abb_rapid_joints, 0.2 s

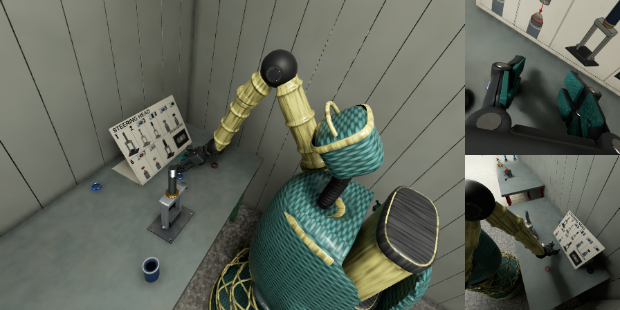R joints 145 -12 10 126 145 -31 20, 705 1 39, 58 41 -70, 56 -83 -2, 61. Torso joints 402. Camera 65 564 887, 40 -65 -65, -74 -64 18
MoveAbsJ [145.4,-11.5,9.9,126.2,145.4,-31.4,20.1], vmax, fine, tool0;
g_MoveTo 60.7;
Set_torso [401.6];

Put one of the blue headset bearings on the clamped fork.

MoveAbsJ [147.5,-11.8,10.3,126.4,145.2,-29.7,20.5], vmax, fine, tool0;
g_MoveTo 66.2;
